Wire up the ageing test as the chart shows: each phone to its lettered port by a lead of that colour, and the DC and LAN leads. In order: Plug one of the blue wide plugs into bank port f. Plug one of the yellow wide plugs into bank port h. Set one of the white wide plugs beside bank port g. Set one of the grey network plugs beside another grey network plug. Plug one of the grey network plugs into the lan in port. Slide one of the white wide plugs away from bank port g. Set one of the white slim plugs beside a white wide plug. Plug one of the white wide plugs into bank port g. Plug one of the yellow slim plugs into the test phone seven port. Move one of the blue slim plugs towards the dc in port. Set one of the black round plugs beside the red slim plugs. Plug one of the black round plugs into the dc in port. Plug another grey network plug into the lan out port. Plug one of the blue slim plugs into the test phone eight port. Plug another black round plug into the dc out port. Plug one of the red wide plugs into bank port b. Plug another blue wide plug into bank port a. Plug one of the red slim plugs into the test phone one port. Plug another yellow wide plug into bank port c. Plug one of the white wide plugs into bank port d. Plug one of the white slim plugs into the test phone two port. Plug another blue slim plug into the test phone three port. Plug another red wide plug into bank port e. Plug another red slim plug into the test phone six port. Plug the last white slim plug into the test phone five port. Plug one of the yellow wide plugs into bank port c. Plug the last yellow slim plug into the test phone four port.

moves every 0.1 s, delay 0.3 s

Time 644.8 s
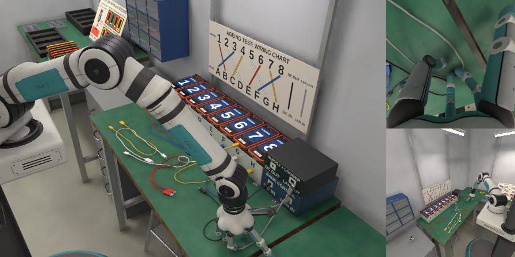C535 R532712412512599508416514448020t500481647i610464632m511514646r490515646l391465633e454579428

R485499486i504499496r499502501
R485499485m501503501
R484500485
R484500486m501502501r499504502
R485499487r498506503
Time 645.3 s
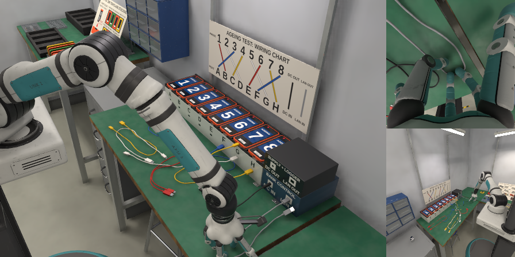C535 R524712404512599508416515448021t500481647i610464632m511515646r489514646l387463629e451575423

R487498489m503503502r498508504
R492491493t500499500m503505503r498505502
R498482499r499503501
R501477502t500498500m502504501r499501499
R501478503m500501499
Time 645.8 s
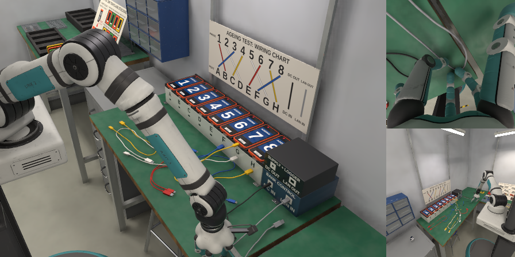C535 R517711398512599508416515448023t500480647i610464632m511514646r488517647l387463629e448572419

R500485502m500500499r500500499
R500493501m500499499
hold
hold
hold
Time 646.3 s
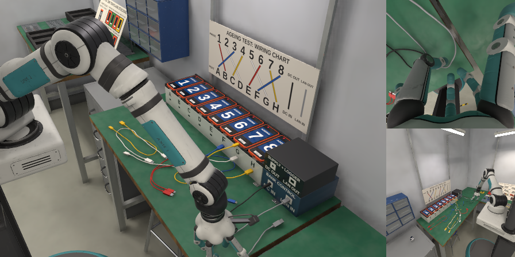C535 R518702398512599507416514448028t500478647i610464632m513518647r487518647l387463629e445566420

hold
hold
hold
hold
hold
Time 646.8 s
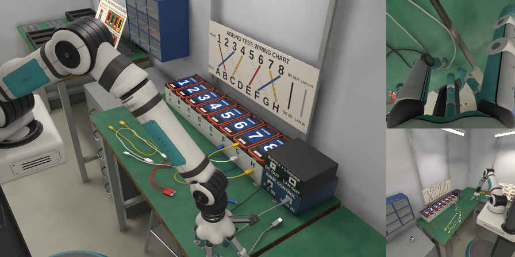C535 R518702398512599508416514448028t500478647i610464632m513518647r487518647l387463629e445566421

hold
R504499504501500498500
R510499508502500496500t500499500r499500500
R519499514503500493500
R527500519505500490500t500499500m500501500
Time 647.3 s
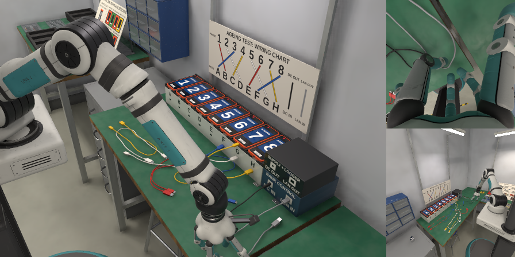C535 R518702398512599508416514448028t500478647i610464632m513518647r487518647l387463629e445566421

R532500523506499489500
R534500524506499488500t500499500m501501500r500501500
R534500524507499488500
R535500523508499488500m501501500r499501500
R535500523508499488500
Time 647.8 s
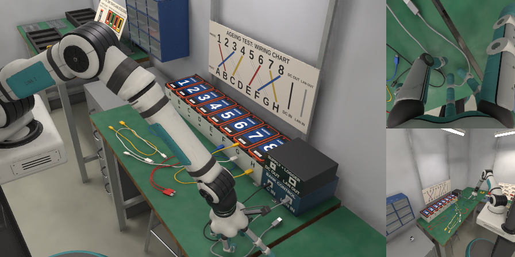C535 R532702408527595516420531449029t500477647i610464632m513518647r487518647l387463629e447570422

R534501523508499488500t500499500
R533501522508499488500
R530501521508499489500
R523500516506499492500
R514499510504499494500
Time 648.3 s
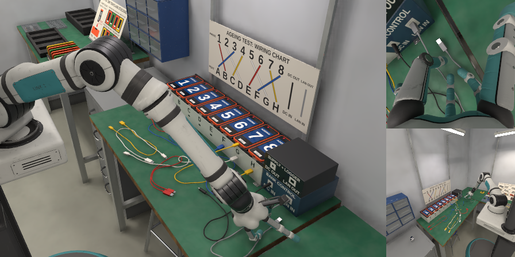C535 R552703421545584529430554453032t500476647i610464632m514519647r486519647l387463629e453578424

R506498504
hold
hold
R499499501
hold
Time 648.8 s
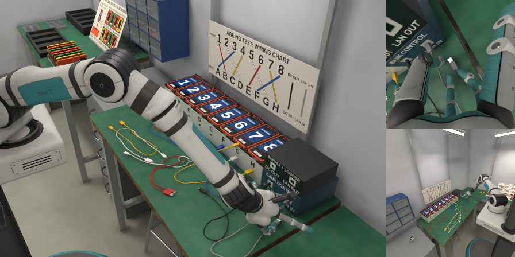C535 R561703427553577536436564457032t500475647i610464632m514519647r486519647l387463629e456585425

hold
R500505501
R502511502500499500500
R502513502
R500510501500499500500t500502500i503499497m499499500r501499500
R498506500t500504499i502499498m498498499r502498499l501500501
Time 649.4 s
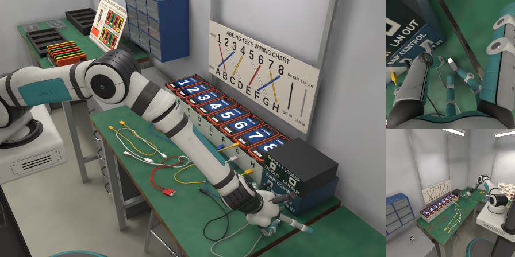C535 R562705427553577536437564457032t500476647i610464632m514519647r486519647l387463629e457586425

R498503500t500502500m499499500r501499500l501500500
hold
R499501500t500503498m498498499r502498499l502500501
Rt500507497i498501502m496496498r504496498l503501503
R498502500t500505498i495502505m498497499r503497499l504502504
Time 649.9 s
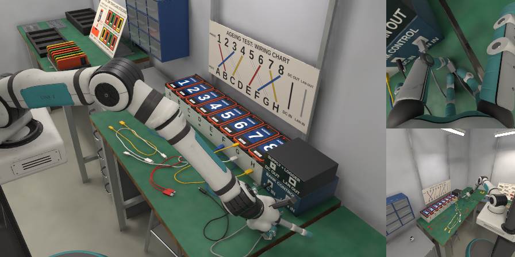C535 R562710427553577537437564456027t500478646i610464632m513517646r487517646l388464629e458591425

R498501500t500504499i493502506m498498499r502498499l506502505
R497501499t500501500i493502505l506502505
R497501499t500502499i495502504m498499499r501499499l506502505
R497501499t500501500i496501503m500500501r501500500l506502504
R497501500t500502499i496501503m499500500r501500500l506502504
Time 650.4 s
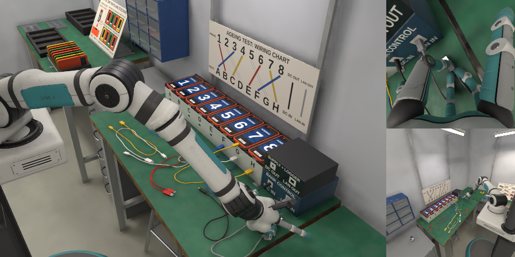C535 R562711427553577536437564456016t500484644i605466636m510513644r490513644l393465634e458592425

R497502500t500500501i499500501m500502501r500502501l506502504
R498502499t500501500m499501501r501501501l507502504
R498502499t500502500m499501501r501501501l507502504
Rt500503499i500500499m499501501r501501501l507502504
Rt500500501m500503501r500503501l505502503
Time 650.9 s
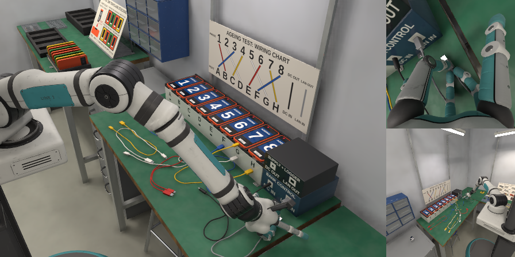C535 R561711427553577536437564456011t500486644i600467640m509510643r491510643l402468640e458592425

Rt500501500m499502501r501501501
Rt500502499m498501501r502501501
hold
Rt500502499
R499498501r502501500
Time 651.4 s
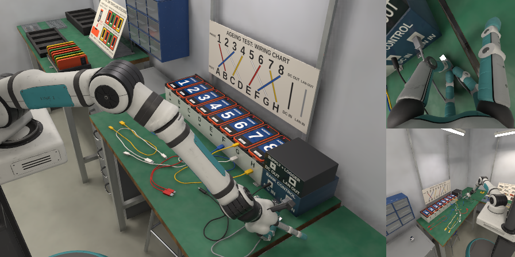C535 R561712426553577536437564456008t500488644i595469643m508508643r492508643l410471645e458592424

R499494501m498501500
R499491501
R499488500
R499487500
R498488500
R498492500
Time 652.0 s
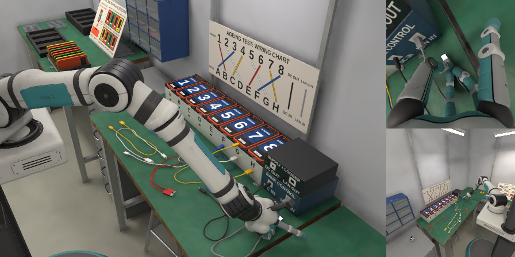C535 R561710426553577536437564456005t500490643i595469643m508508644r493508643l410471645e458591425

hold
hold
hold
hold
hold
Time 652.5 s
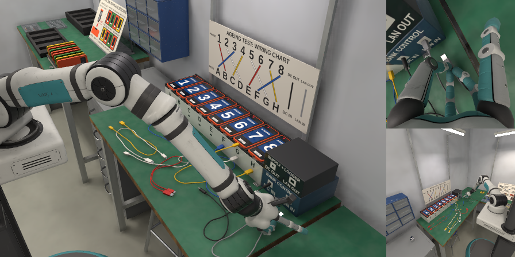C535 R561706426553577536437564456005t500490643i595469643m507508644r493508643l410471645e457588425

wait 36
R499494501
R499490502
R500483503499500501500
R499479503498499503500
R500476504498499503500
R500477505498500503500
R500476507498500503500
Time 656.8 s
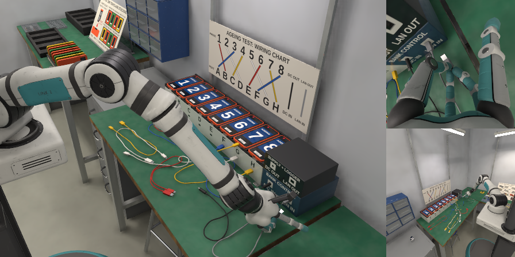C535 R561703427552577536437563456005t500490643i595469643m507508644r493508643l410471645e456585426

R501476509498500503500
R502477510498500503500
R502478510497500503500
R503480511498499503500
R504484511498499503500
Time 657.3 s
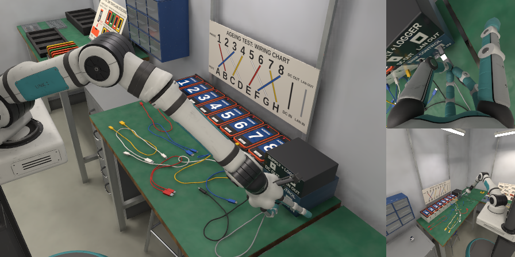C535 R562691430548581533433558453005t500490643i595469643m507508644r493508643l410471645e454577429

R505491510
R506495510
R505498507
R503499505
hold
